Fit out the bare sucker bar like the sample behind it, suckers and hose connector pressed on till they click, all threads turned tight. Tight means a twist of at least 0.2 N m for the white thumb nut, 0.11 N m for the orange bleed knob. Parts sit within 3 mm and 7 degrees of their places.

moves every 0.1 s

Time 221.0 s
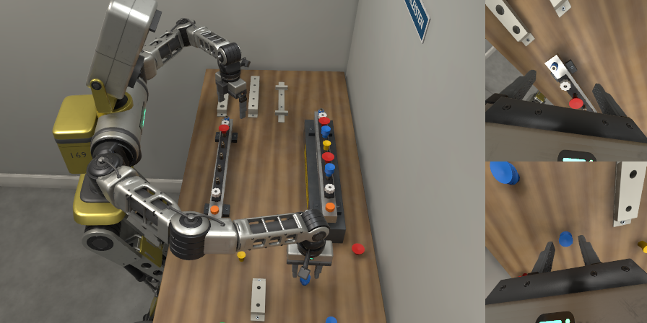C545 R537769408500600500400500506046e468701393 L486748561500600500566500425110e444706619

L509499528500481500500
L509499527501481500500
L509498527501481500500
L510498527500481500500
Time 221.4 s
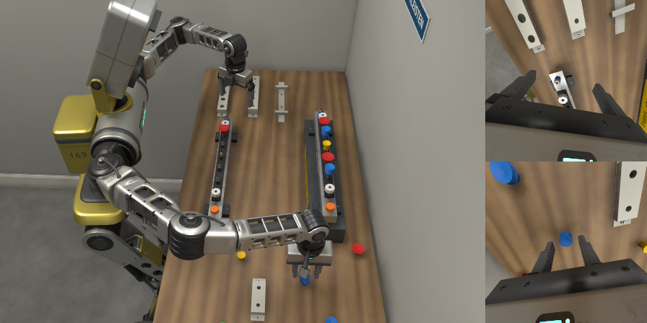C545 R537769408500600500400500506046e467701393 L490747573500600500584500446110e439706622

L510498527500481500500
L509499528501482500500
L509499527501482499500
L509501527500481499500
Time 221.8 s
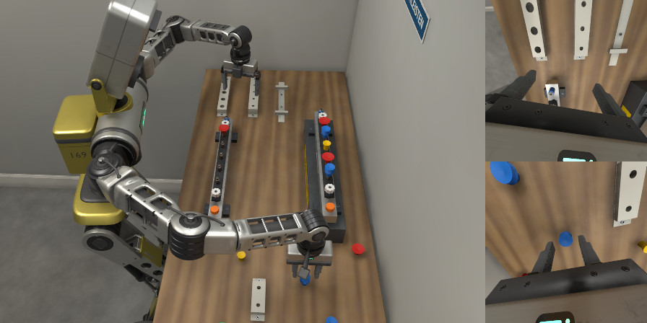C545 R537769408500600500400500506046e467701393 L495747585500600500596500471110e435706623

L509503526500482500500
L507505519500486500500
L504506511500490500500
L502504505
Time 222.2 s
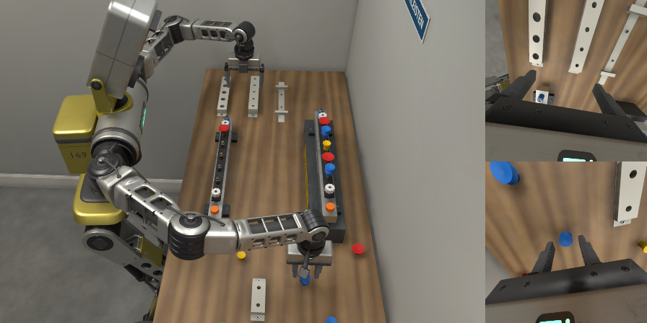C545 R537769408500600500400500506046e467701393 L498748593500600500600500492110e434707624

L501502502
hold
hold
R501511500
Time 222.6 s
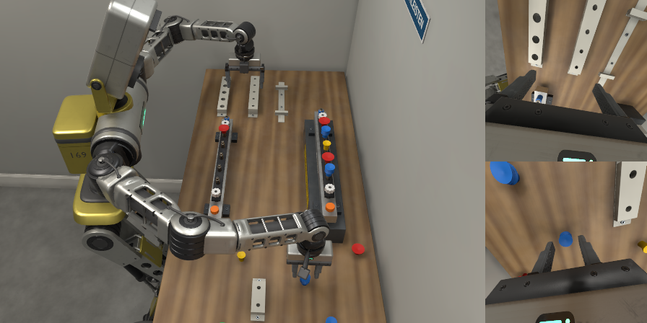C545 R537769408500600500400500506046e467701393 L498749594500600500600500493110e434707624

R501521499
R500522499
R500515500
R500507501
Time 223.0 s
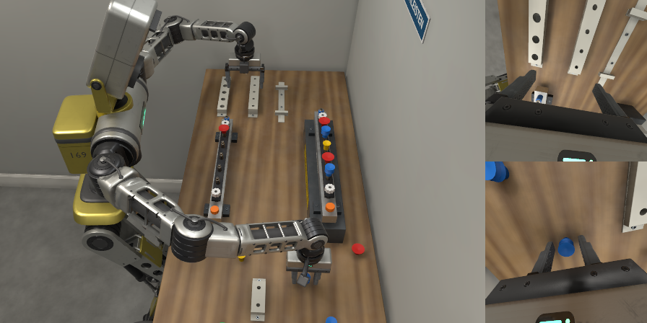C545 R537777408500600500400500506046e468705394 L498749594500600500600500493110e434707624

hold
hold
hold
R500500499500500500474
hold
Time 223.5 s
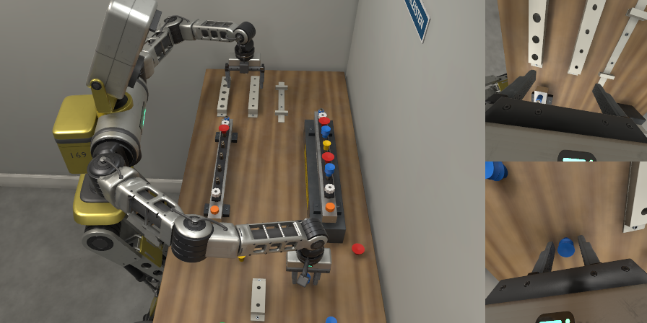C545 R537777408500600500400500506032e468705394 L498749594500600500600500493110e434707624

hold
R500500500
hold
hold
R500493500500500500495
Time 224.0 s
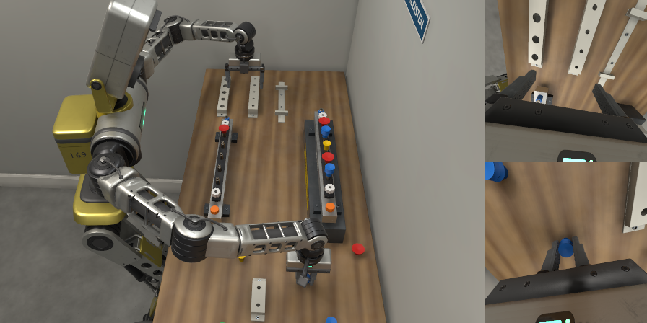C545 R537777408500600500400500506024e468705394 L498749594500600500600500493110e434707624

R500487502
R496483510
R490484519
R484486531
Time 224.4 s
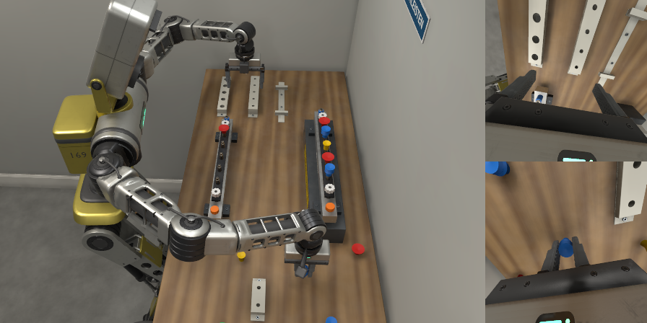C545 R535771412500600500400500506024e467702393 L498749594500600500600500493110e434707624

R479488541
R476490547e500489501
R476491547
R476492547
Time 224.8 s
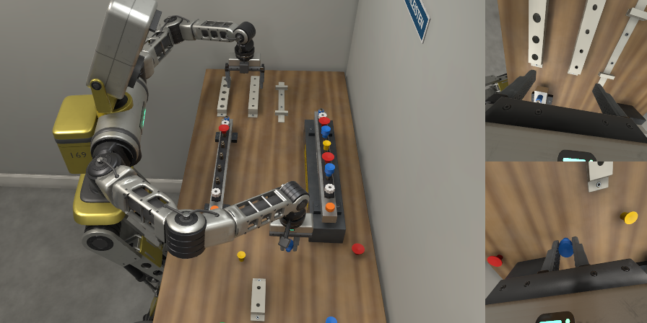C545 R526766431500600500400500506024e466698392 L498749594500600500600500493110e434707624

R476491547
R476491547
R476491548
R476491547
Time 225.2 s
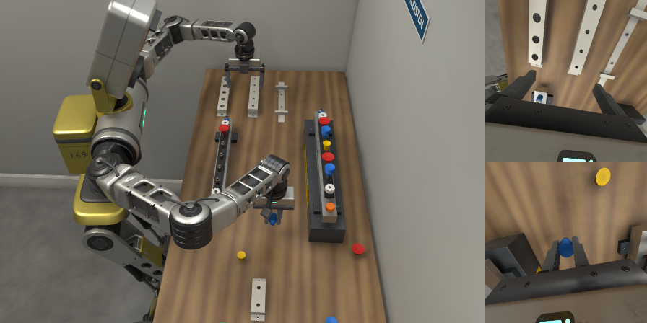C545 R515763451500600500400500506024e470695397 L498749594500600500600500493110e434707624

R476491547e513489521
R476492547
R476492547
R476491547
